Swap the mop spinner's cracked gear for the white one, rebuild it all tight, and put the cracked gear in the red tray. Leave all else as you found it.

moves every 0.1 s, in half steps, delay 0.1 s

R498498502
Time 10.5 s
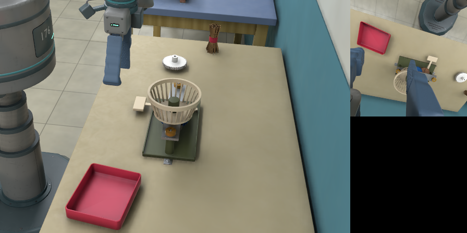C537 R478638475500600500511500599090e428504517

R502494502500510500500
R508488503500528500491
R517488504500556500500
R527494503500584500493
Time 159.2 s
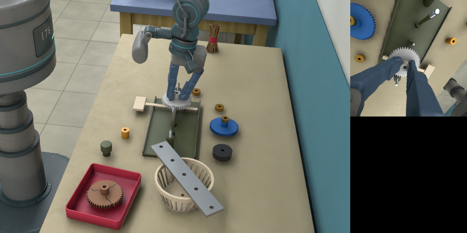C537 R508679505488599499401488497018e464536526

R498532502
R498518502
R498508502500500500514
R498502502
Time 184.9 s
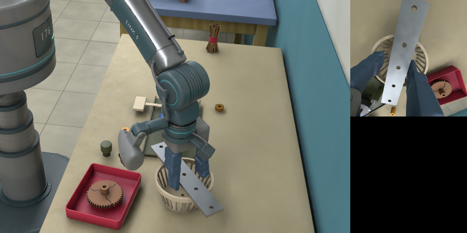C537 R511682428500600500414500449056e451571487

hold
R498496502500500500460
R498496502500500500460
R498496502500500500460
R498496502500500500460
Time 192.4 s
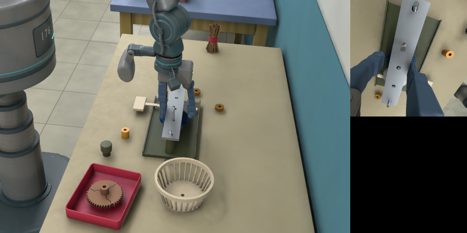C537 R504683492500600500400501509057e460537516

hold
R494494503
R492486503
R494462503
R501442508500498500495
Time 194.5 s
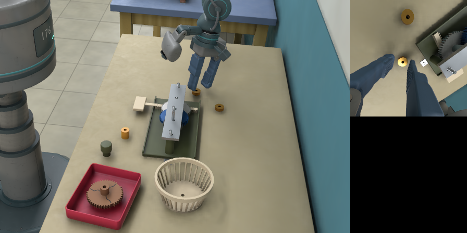C537 R523688533483598490416480449035e475549547

R496506498
R494516497
R494522499500498500500
R498520500500498498493
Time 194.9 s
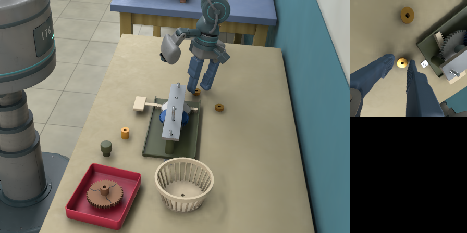C537 R522691533483598490416480449035e476550546

R500516500
R500508502
R500502502
R498500502500500500473
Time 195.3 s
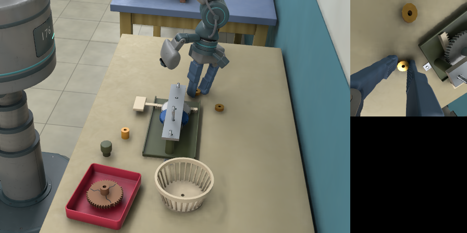C537 R522694533484598490416481449027e477553546

hold
R498500500
hold
hold
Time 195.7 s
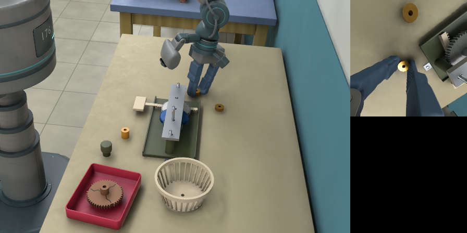C537 R523694533484598490416481449023e477553546

hold
R498482498
R496460496500498500500
R491428491500490500500
R484410482500480500500
R476406466500462500500
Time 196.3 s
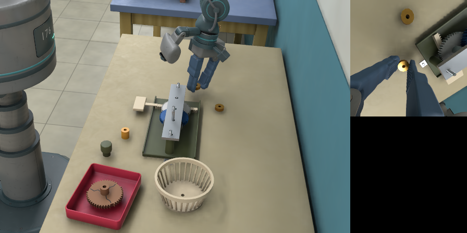C537 R522686532484598489418481446023e474546546

R466418451500446502500
R457444438500434502500
R454474433498428500500
R464502450498444500500
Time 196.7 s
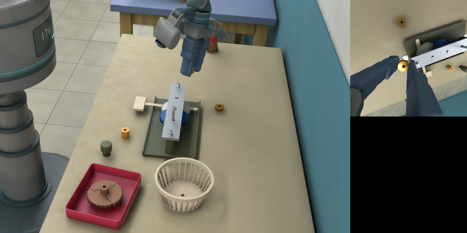C537 R515670522489598485443482420023e465530542

R479516472498468500500
R491514491498486500500
R496504498
R498498502500500500500
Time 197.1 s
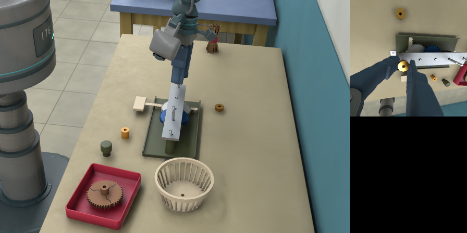C537 R510672515494598482469481407023e463528539

hold
hold
R498504500
R498510500
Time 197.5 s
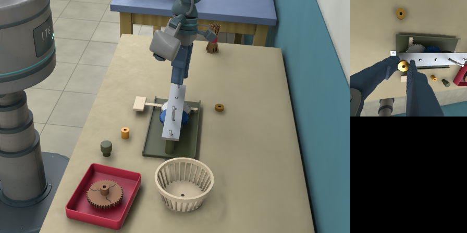C537 R510672515494598482469481407023e463528539

R498514500
R498512500
R498512500
R498510500
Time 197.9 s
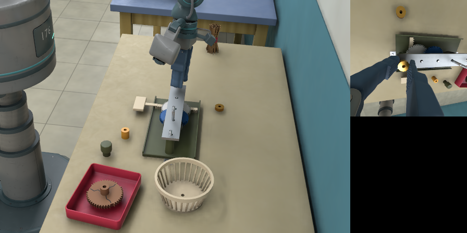C537 R510675515494598482469481407023e465531538

R498506500
hold
hold
R492500503500550500500
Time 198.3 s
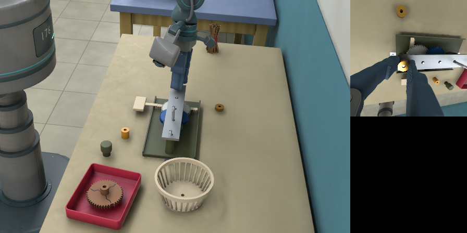C537 R510676515494598482469481407023e465532538

R487500506500600500500
R487500510500620500500
R489500511500620500500
R491500513500622500500
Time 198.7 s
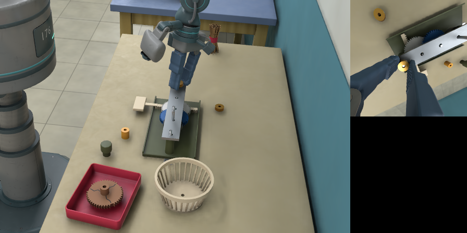C537 R509676516485598488423481439023e466534537

R494500515500622500500
R498500514500622500500
R502500516500622500500
R504500514500622500500
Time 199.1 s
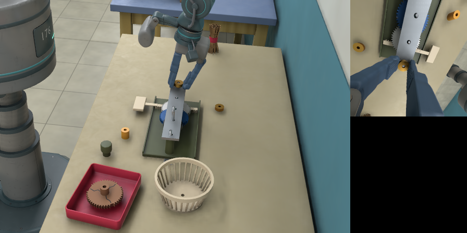C537 R508677519481598504404481521023e466536532

R508500513500622500500
R509500511500622500500
R511500509500622498500
R513500505500622498500
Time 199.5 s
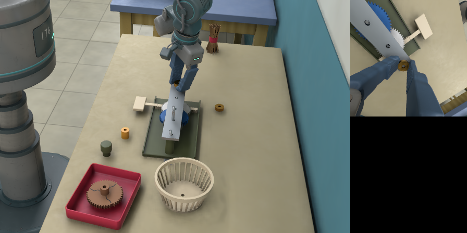C537 R510677521491598517456481588023e464535528

R514500502500622500500
R514500498500620500500
R514500496500620500500
R511500493500622500500
